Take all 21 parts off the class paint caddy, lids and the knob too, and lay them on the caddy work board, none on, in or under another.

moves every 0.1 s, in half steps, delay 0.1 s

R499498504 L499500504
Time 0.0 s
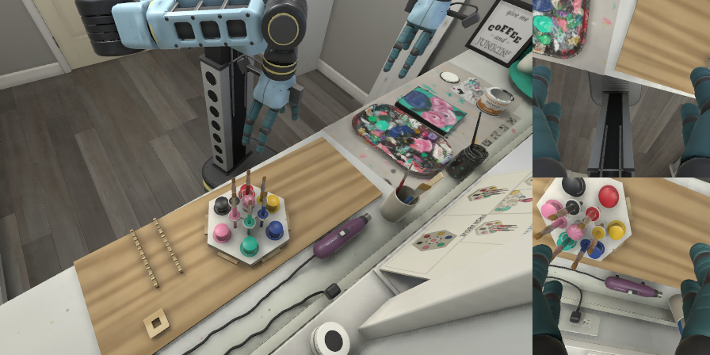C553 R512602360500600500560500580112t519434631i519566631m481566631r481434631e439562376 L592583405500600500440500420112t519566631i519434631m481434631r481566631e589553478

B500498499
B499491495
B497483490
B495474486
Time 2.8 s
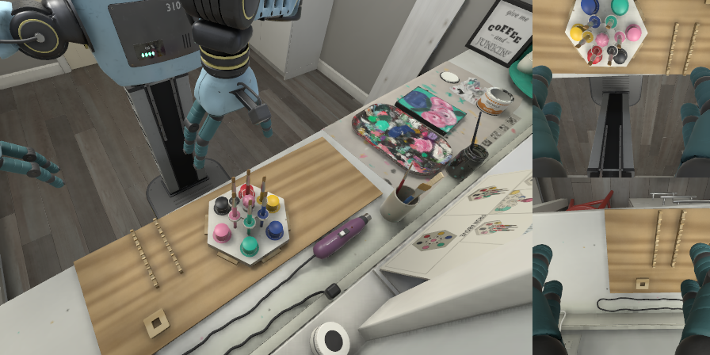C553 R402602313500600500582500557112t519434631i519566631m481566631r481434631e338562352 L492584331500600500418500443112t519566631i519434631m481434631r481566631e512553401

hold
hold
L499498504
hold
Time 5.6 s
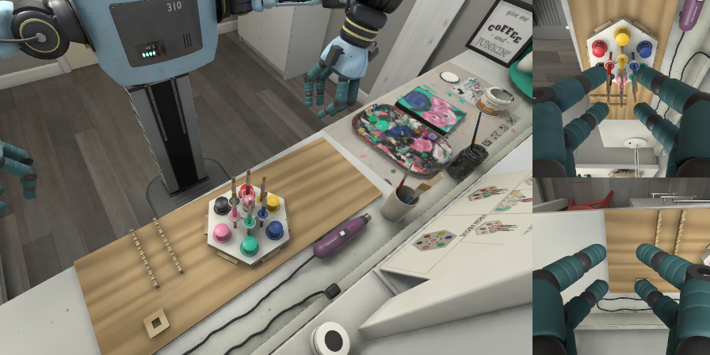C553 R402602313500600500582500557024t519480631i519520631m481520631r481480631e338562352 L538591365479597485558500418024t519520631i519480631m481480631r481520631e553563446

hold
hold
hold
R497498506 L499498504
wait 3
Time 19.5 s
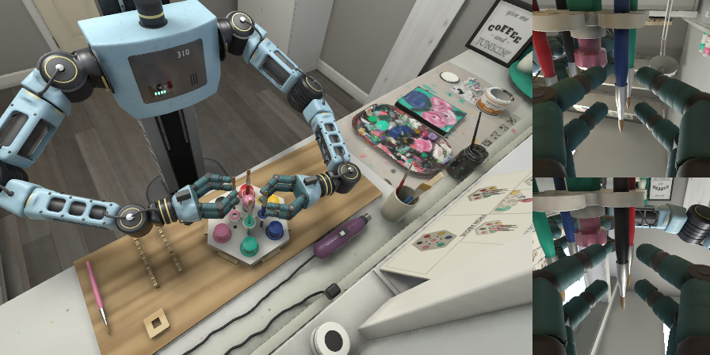C553 R490641343591500541459500591024t519480631i519520631m481520631r481479631e365627335 L513641335407500463537500407024t519520631i519480631m481480631r481520631e542630429

hold
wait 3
R500498500
hold
hold
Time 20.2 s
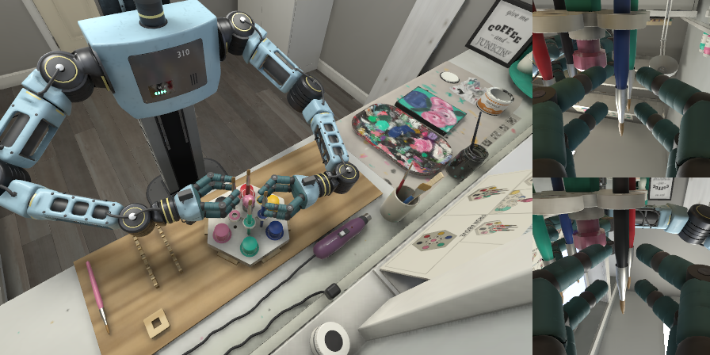C553 R490641343592500540460500592024t519480631i519520631m481520631r481479631e366628335 L512641335407500462538500407024t519520631i519480631m481480631r481520631e542630429

hold
R500498502t500505500i500495500m500495500r500505500 Lt500496500i500505500m500505500r500495500
R501496504
Rt500505500i500495500m500495500r500505500 Lt500496500i500505500r500495500
Rt500505500i500495500m500495500r500505500 Lt500496500i500505500m500505500r500495500
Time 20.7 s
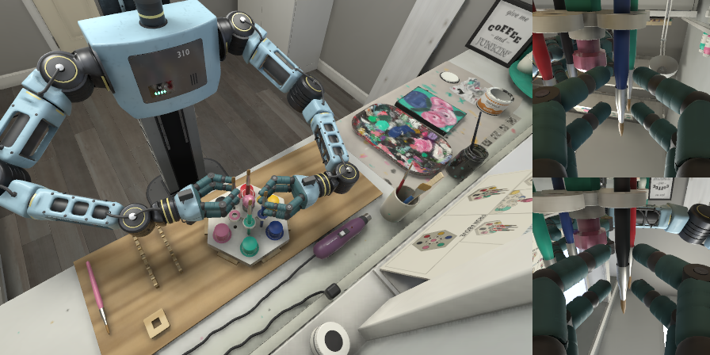C553 R491641343592500540460500592016t519484631i519517631m481517631r481483631e366628335 L512641335407500462538500407016t519517631i519484631m481483631r481517631e542630429

Rt500505500i500495500m500495500r500505500 L500498502t500496500i500505500r500495500
R500492502t500505500i500495500m500495500r500505500 L500488502t500496500i500505500m500504500r500495500
R500466502t500500499i500497500m500495500r500505500 L500454502t500496500i500506500m500505500r500495500
R498432502t500502499i500497499m500497499r500502499 L500412502t500501500i500502499m500501500r500499500
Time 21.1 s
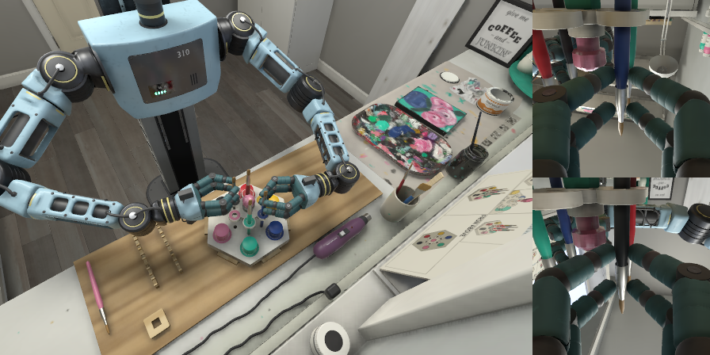C553 R491640343592500540460500592008t519488631i519513632m481513632r481488631e366628335 L512640335407500462538500407009t519513631i519488632m481487631r481512631e542630429

R498396502t500505498i500492497m500493497r500507497 L497376504t500497499i500507497m500505498r500494498
R498372502t500507498i500491496m500491496r500508496 L499358504500500500500t500495497i500509495m500508496r500491495
R498362502500500500500t500506498 L503360507504498499500i500509496m500507497r500491496
R494368497501502504500i500491496 L512378512509494498500t500495498i500508497
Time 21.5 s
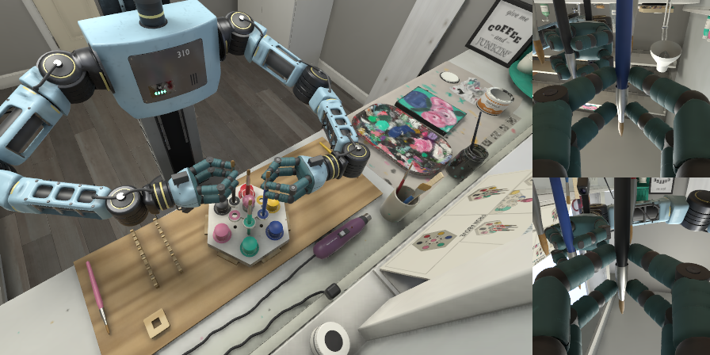C553 R491622343592500540460500592007t519489631i519512631m481512631r481489631e365620333 L512619335407500462538500407007t519512631i519489631m481489631r481512631e546624431

R479410484505510515500 L529434532523482494500
R459462466509520530500 L550492550539468489500
R436518450512530545500 L569542566552456485500i500507497
R422556435514536555500 L578568573558452482500
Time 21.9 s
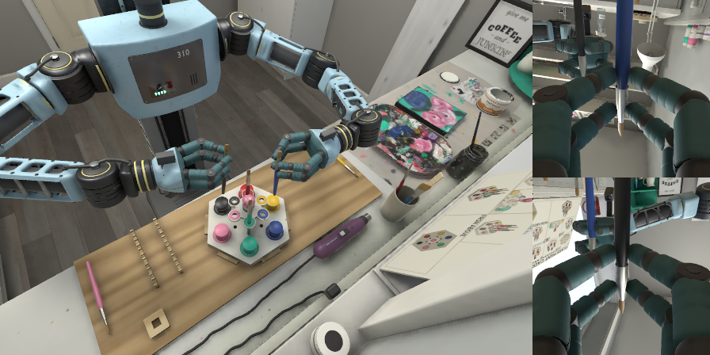C553 R486609338594510533468492594006t519489631i519512631m481512631r481489631e360607333 L519610340413512451550513414007t519512630i519489631m481489631r481512631e552616439

R416578428517540560500 L582580576562450481500
R414588423519542564500 L582584574564450481500
R413590421518544566500 L582584574564448481500
R413592421518544568500 L582584572565448479500
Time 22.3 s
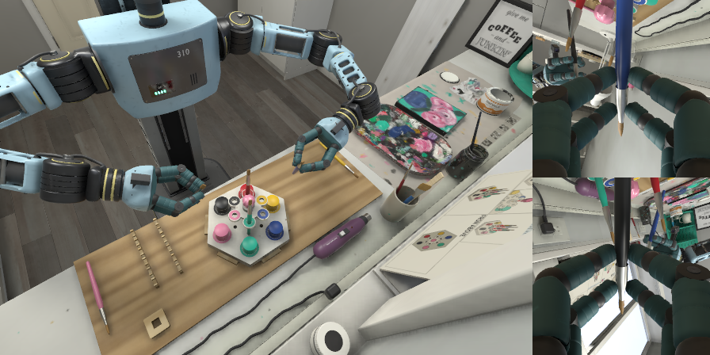C553 R472623326590541514496475597006t519489631i519512631m481512631r481489631e349600339 L534625353434542438575533443007t519512630i519489631m481489631r481512631e556610460

R415590419518544568500e497484504 L582584572565448479500
R415592419518544568500 L580584572567448480500
R415592419518544568500 L581584570567448480500
R415592421518544568500e521490484 L583586568567448480500e500482502
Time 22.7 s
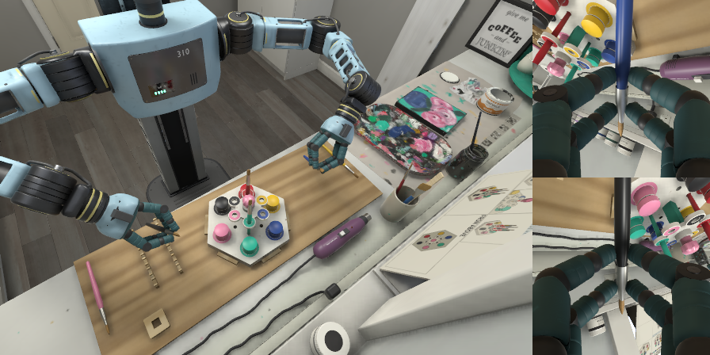C553 R456640311569573499532470590006t519489631i519512631m481512631r481489631e347598341 L549641366461572443591538485007t519512630i519489631m481489631r481512631e556605471

R417592422516544568500e551476469 L583586568567448480500
R417592422516542568500e564472463 L583586568567448480500
R419592422518542570500e577476457 L583584568567448478500
R420592424516542566500e587484457 L579586565565450479500e507504448
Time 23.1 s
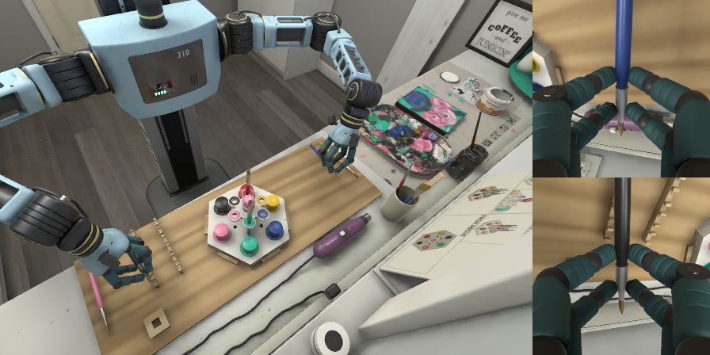C553 R441656297534594495564480574006t519489631i519512631m481512631r481489631e354595337 L564657378484593468593525528007t519512630i519489631m481489631r481512631e556602471

R434586437514534555500e582500462 L567582555556456482500
R449576454509526542500e571508470 L551576542543466486500
R470560476505514525500e548514480 L530560526528480491500
R485544491e533508488 L512544514
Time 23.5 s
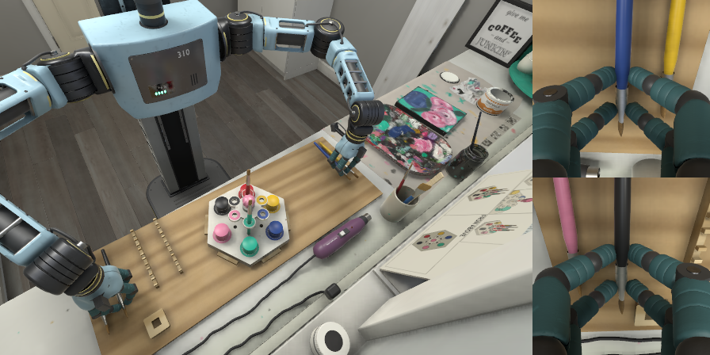C553 R429671286503600500581497558006t519489631i519512631m481511631r481489631e367594331 L576671388498600496583503555007t519512630i519489631m481489631r481512631e556603464

R496526501e518506493 L501524506505498497500
Re511502496
hold
R500504502500500502500
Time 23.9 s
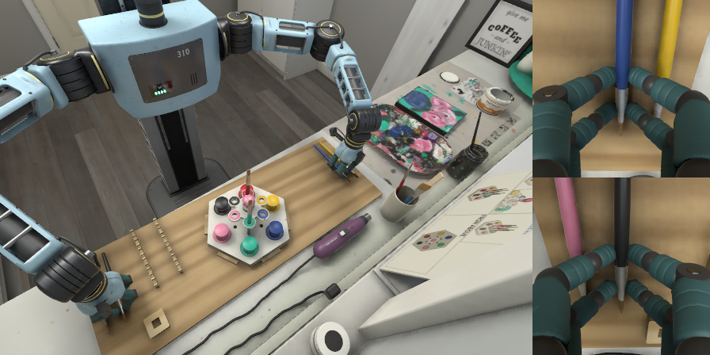C553 R428675285501600500582500557006t519489631i519512631m481511631r481488631e370595329 L577675389500600500582500557007t519512630i519489631m481489631r481511631e556605461

hold
hold
R498502502t500503499i500494498m500494498r500506498 Lt500497499i500505498m500505498r500494498
Rt500501499i500498499m500498499r500502499 Lt500499499i500502499m500502499r500498499
R500500502t500499500i500501500m500501500r500499500 Lt500501500i500499500m500499500r500501500
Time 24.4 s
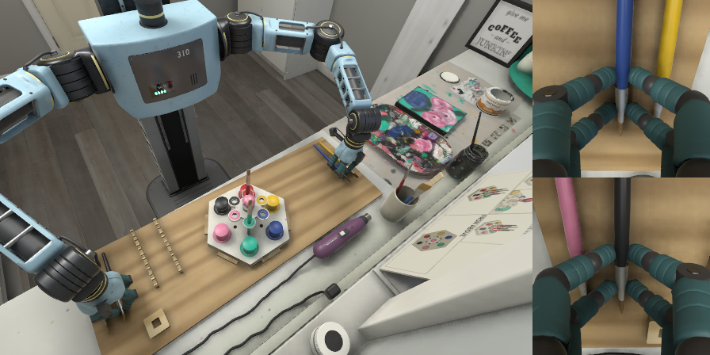C553 R428675285500600500582500557007t519489631i519512631m481512631r481488631e371595329 L577675389500600500582500557007t519512631i519489631m481488631r481511631e556605461

R500496502t500497500i500503500m500503500r500497500 L498498500t500503500i500497500m500497500r500503500
R503472505500498498500t500495500i500505500m500505500r500495500 L498480500t500505500i500495500m500495500r500506500
R507446507499494494500t500492500i500507500m500508500r500492500 L496460499498502502500t500507500i500491500m500492500r500509500
R527434519498484477500t500494500i500505500m500506500r500494500 L477440494486510501500t500504500m500494500r500506500
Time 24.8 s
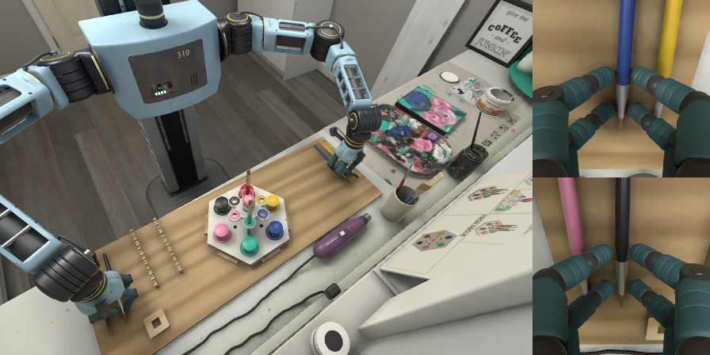C553 R428672285500600500582500557015t519485631i519516631m481515631r481485631e370595329 L577674389500600500582500557015t519517631i519486631m481485631r481515631e556605461

R547438531497470461500r500497500 L454432483469520502500i500496500
R566450541498458447500 L430440473453530503500
R577460547497450438500 L415452466442536506500
R583466548496448434500 L407462463436542506500
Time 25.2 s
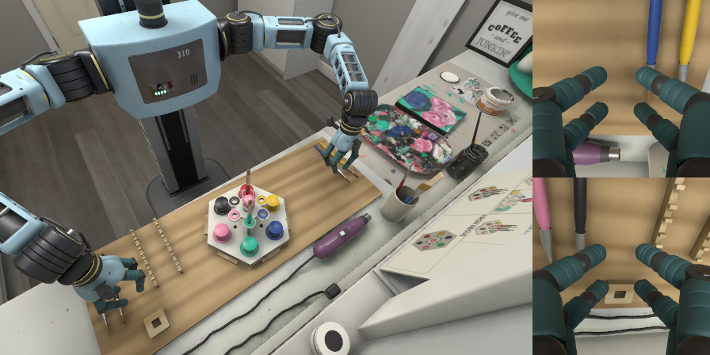C553 R438662290524597501568483572024t519480631i519520631m481520631r481480631e363594332 L569663385498598481589511545023t519520631i519480631m481480631r481520631e556603469

R585468548496448432500 L403466462433542508500
R585470548497448430500 L404468460431544508500
R585470548497448430500 L404468460431544508500
R585470546497448430500 L404468460431544508500
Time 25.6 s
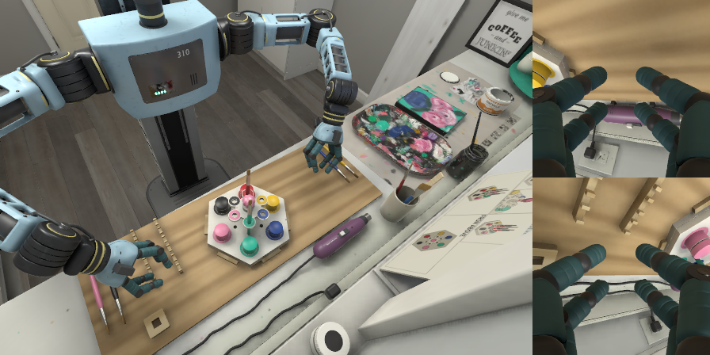C553 R454656299558581512530465588024t519480631i519520631m481520631r481480631e358599334 L552657377485583446596526513023t519520631i519480631m481480631r481520631e553605481

R587472545497448430500 L404468460431544508500
R589472545497448428500 L404470458431544508500
R589472545497448428500 L406470458432542506500
R589472547497448428500 L406470456432542506500
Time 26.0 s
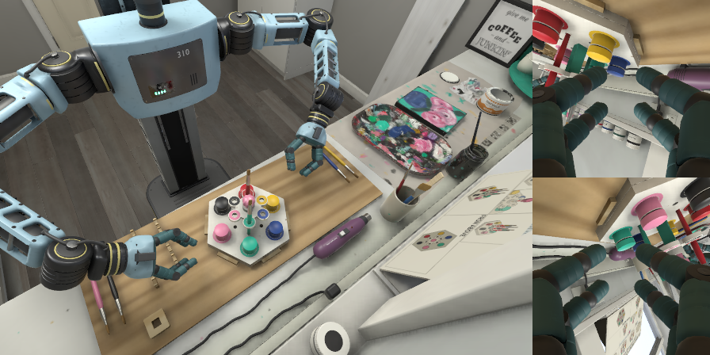C553 R470651308578552534485463592024t519480631i519520631m481520631r481480631e363606331 L534651369464555425593528476023t519520631i519480631m481480631r481520631e552607486

R591472547497448428500 L406472456432542506500
R593472548497450428500e619560485 L407472454431542508500
R593474548497450430500e641560495 L409472453431540508500
R588476551497456440500 L415474452440532507500e499574427
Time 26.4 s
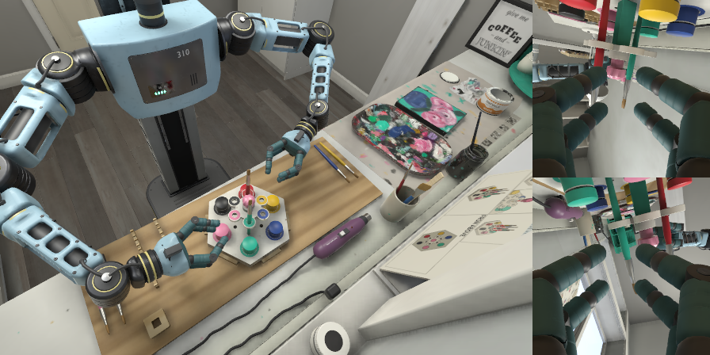C553 R486645316578520559444480581024t519480631i519520631m481520631r481480631e379616328 L517645361442523422581514444023t519520631i519480631m481480631r481520631e553614480

R582480554499466451500 L424478451452524507500
R564486552500480469500 L437486458471514505500
R547494545499490484500 L452492465
R525498531 L471496478
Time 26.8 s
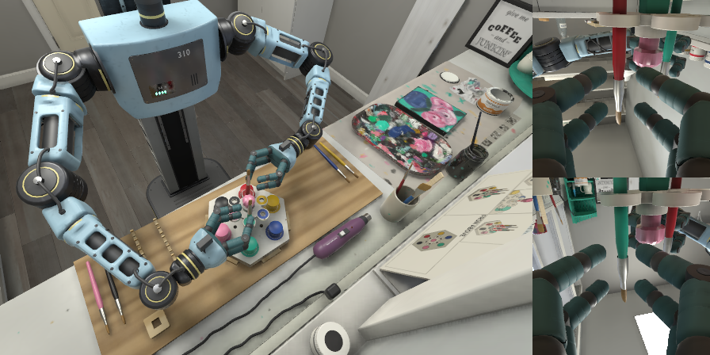C553 R499641325568501574426499568024t519480631i519520631m481520631r481480631e401624329 L504641353431501428572501431023t519520631i519480631m481480631r481520631e553625468

L486498489
hold
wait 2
R498498502
hold
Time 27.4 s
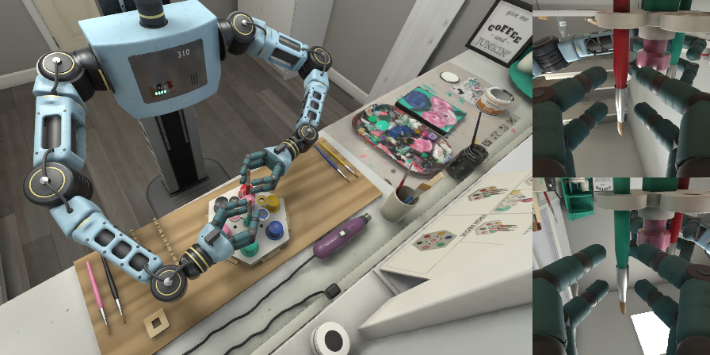C553 R502641327567500574426500567024t519480631i519520631m481520631r481480631e403624330 L502641350431500428572500431023t519520631i519480631m481480631r481520631e552627464

hold
R496498501
hold
R498498502
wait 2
R498496502t500504500i500495500m500495500r500505500 Lt500496500i500504500m500504500r500495500
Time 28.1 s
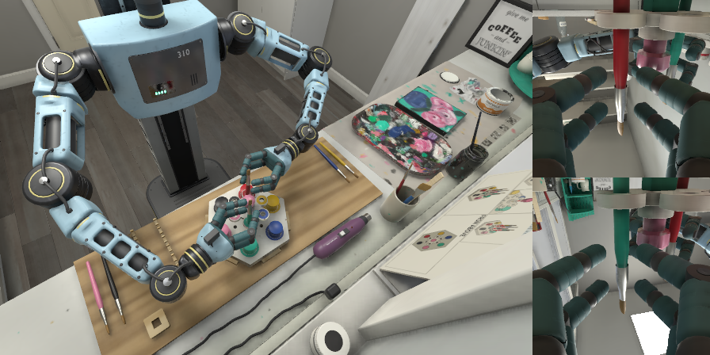C553 R501641327567500574426500567024t519480631i519520631m481520631r481480631e403624330 L502641350431500428572500431023t519520631i519480631m481480631r481520631e552627464

R498494502 L498500502500502500500
Rt500504500i500495500m500495500r500505500 Lt500496500i500504500m500504500
Rt500504500i500495500m500495500r500505500 Lt500496500i500504500m500504500r500495500
Rt500504500i500495500m500495500r500505500 Lt500496500i500504500m500504500r500495500
